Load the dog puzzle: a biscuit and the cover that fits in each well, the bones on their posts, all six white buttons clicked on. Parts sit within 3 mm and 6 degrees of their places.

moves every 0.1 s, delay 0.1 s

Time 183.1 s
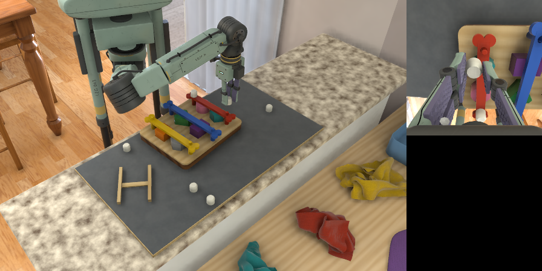C542 R519701517500600500433500426022e443668480

R500509496e497504498
hold
R500502500
hold
hold
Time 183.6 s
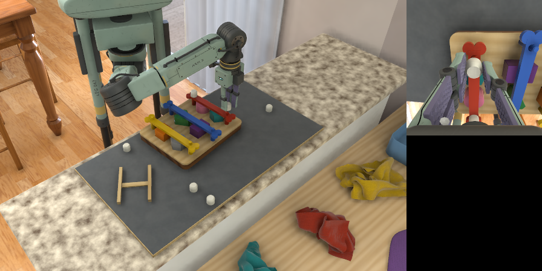C542 R519704515500600500433500425022e441670479

R499505500
R499509499
R499509499
R500506500
R500506500
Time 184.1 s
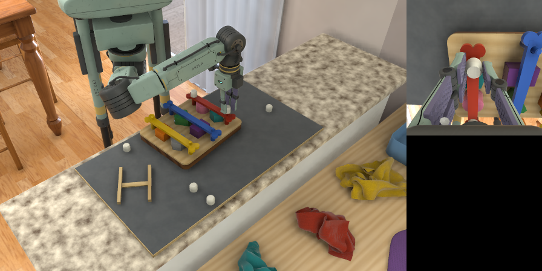C542 R519707514500600500433500426022e440672478

R500506500
R500504500
hold
hold
hold
R500505500
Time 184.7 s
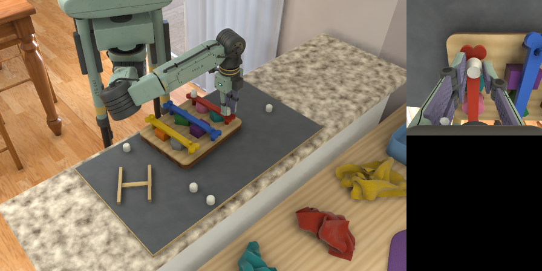C542 R519709515500600500433500426022e440673477

R500510500
R500512500
R500513500
hold
hold
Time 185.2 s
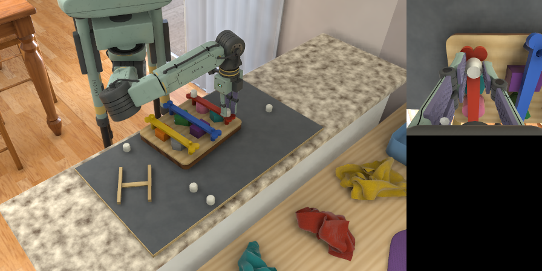C542 R519710515501600500433500426022e440674477

hold
R500508499
R500503499
R500501499
R500499500
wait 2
R500499499500500500514
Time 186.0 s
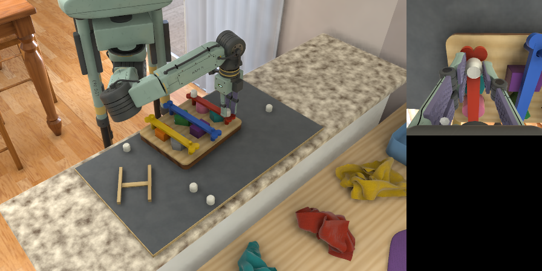C542 R519710515500600500433500425022e440674477

hold
hold
hold
hold
hold
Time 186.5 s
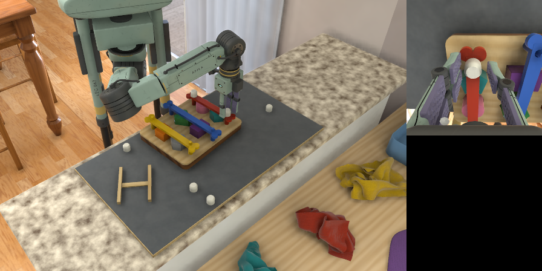C542 R519710514500600500433500426036e440674477

R500494501
R500484501
R508479506
R524482516e527483511
R537490524e540484514
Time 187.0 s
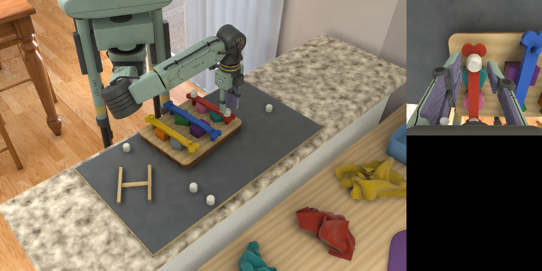C542 R520704515500600500433500426036e442671478

R542497528e545488516
R542503529e544494516
R541506528e543497518
R542509528e543500519
R542513528e542503520
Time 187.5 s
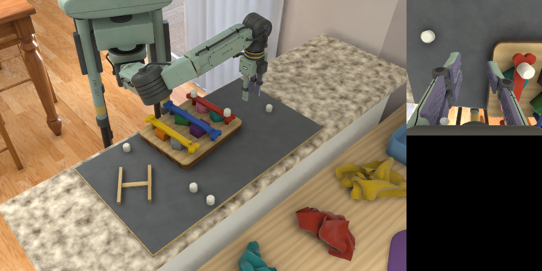C542 R540703530500600500433500426036e464666487

R539519526e538507519
R534527523e533512516
R523530516e522513509
R511527507
R502518501
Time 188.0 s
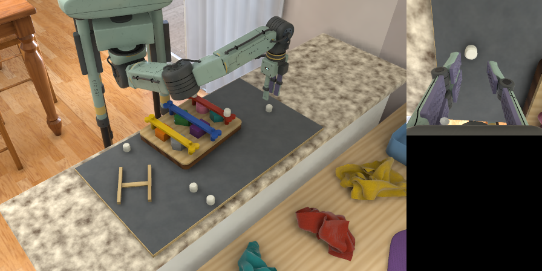C542 R559714543499600500433499425036e483670497

hold
R500502500500500500500
hold
hold
R500514499
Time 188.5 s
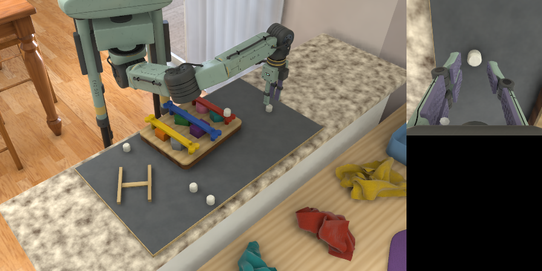C542 R559718543500600500433500425036e484672496

R500526499
R500525499
R500513500
R500505500
hold
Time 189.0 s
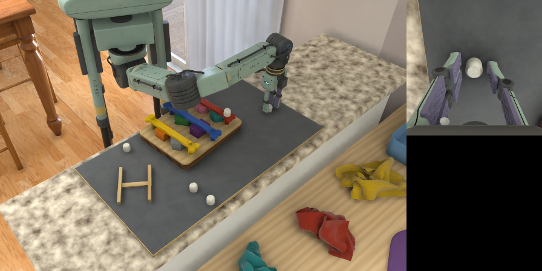C542 R559727543500600500433500425036e484676495

hold
hold
R499500500500500500463
hold
R500500500
hold
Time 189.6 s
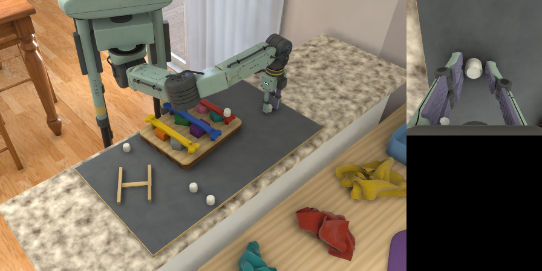C542 R559727543500600500433500425025e484677494

hold
hold
hold
hold
R500495500e499494501
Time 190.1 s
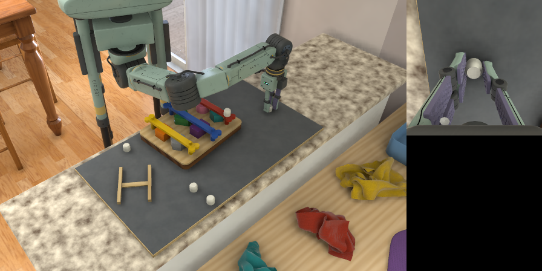C542 R559727543500600500433500425022e484677494

R500485500e499490503
R494475495e492487500
R483468485e481486493
R473467475e471485487
R467471470e464488483
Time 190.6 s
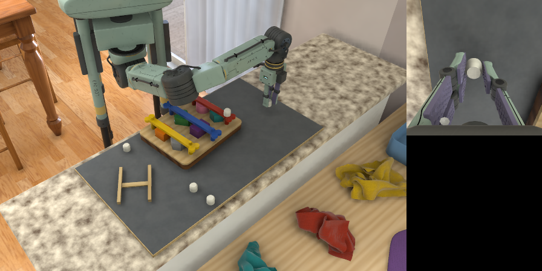C542 R555716538500600500433500425022e476670492

R465477469e462492483
R464479467e460495484
R463482467e460497486
R463483466e459498487
R461485465e458500488
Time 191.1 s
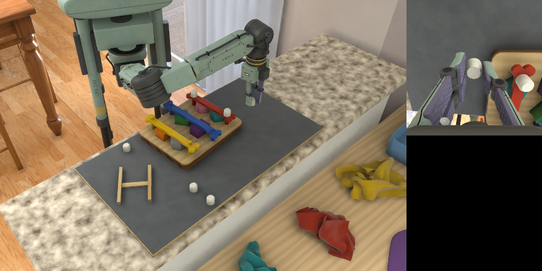C542 R538705523501600500433500425022e459667484

R462487465e459502490
R461489464e458504491
R461490465e459506493
R461496465e458507495
R463506467e454500501
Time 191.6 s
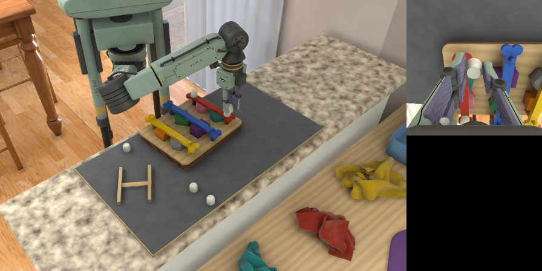C542 R516698502500600500433500425022e432670478

R473513476e463499502
R487514488500500500500e482503500
R498511497
R501506500
hold
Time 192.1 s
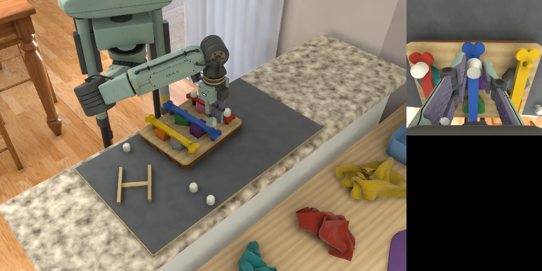C542 R507703493500600500433500425022e422671478

hold
hold
R500504500
R499508501
R499509500
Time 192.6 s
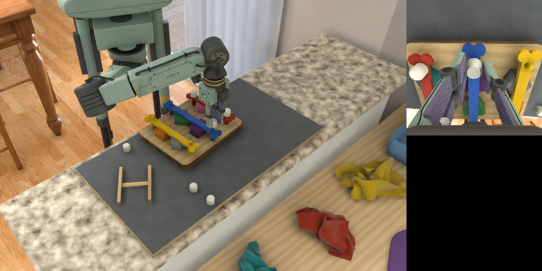C542 R507705494500600500433500425022e422671478

R500507500
R501506500
R500506500
hold
R500501500
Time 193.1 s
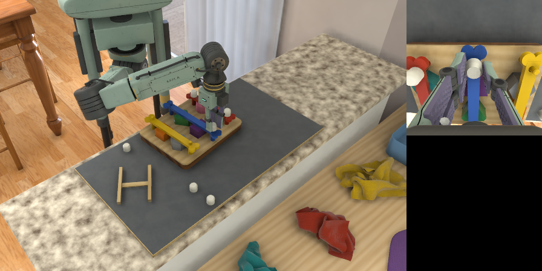C542 R507708494500600500433500425022e422673477

hold
hold
R500505500
R500510500
R500512500
R500513500
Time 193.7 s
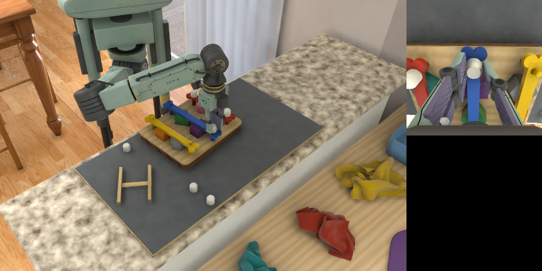C542 R507710494500600500433500425022e422674477

R500514500
hold
hold
R500508500
R500503500
R500500500
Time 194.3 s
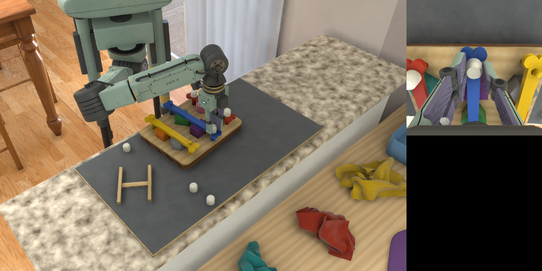C542 R507710494500600499433500425022e422674477

R500498500e499497501
hold
hold
R500498500501500500514
hold
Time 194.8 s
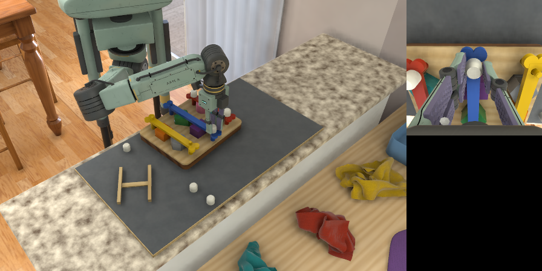C542 R507710494500600500433500425022e421674477

hold
hold
hold
hold
R500499500
R500490500
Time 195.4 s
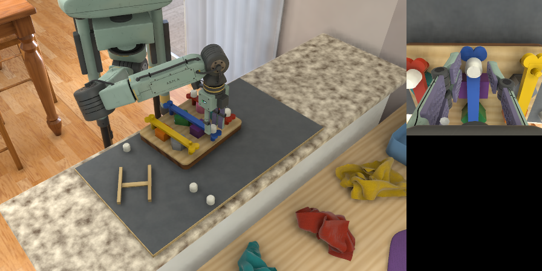C542 R507710494500600500433500426036e422674477

R500480498
R499477484
R499481467
R498490455e498499501
R498500451
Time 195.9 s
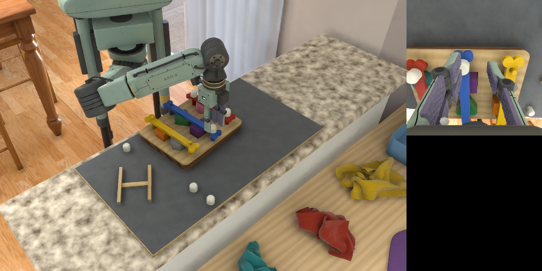C542 R507700484500600501433500425036e422671478

R498506450499500500500e498499501
R498509450e500494502
R498509451e501497501
R498511452e506505497
R498515450e510510495
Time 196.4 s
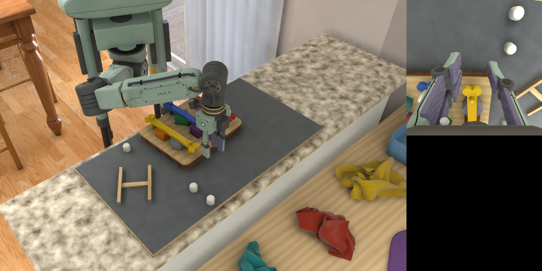C542 R506703458500600501433500425036e422671478

R498517453e510510496
R499520456e510512496
R499524460e511513495
R500526475
R500522491
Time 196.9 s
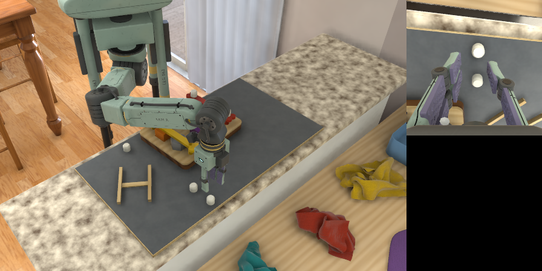C542 R505715435500600501433501426036e429678475

R500513500
hold
R500501500
hold
R501502500
R501514500
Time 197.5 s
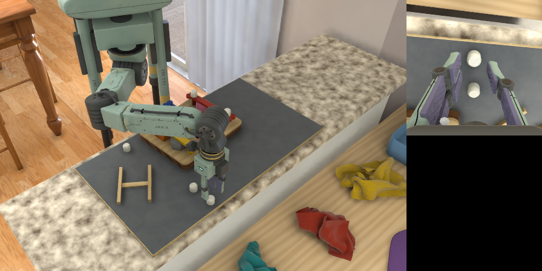C542 R505718435500600500433500425036e428680475

R500525500
R499523499
R500514500
Re499500500
hold
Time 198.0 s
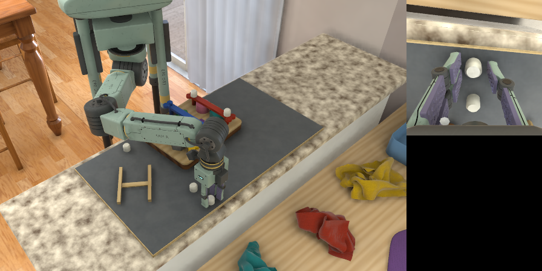C542 R505727434500600500433500425036e426685474

R500500500
hold
R500500500500500500463
hold
hold
